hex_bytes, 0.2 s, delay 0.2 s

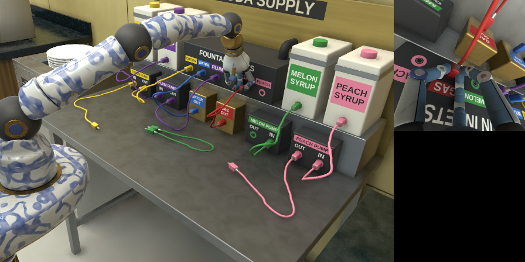R 172 467 1169, 25 91 34, -75 -4 67, 8, tips 0 -25 145, 7 2 146, -2 2 146. Base. Camera 648, 2 49 87, 100 -4 0

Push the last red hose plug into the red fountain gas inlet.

80C7FB7FC800800800CEA800800800800800800800800800805800801
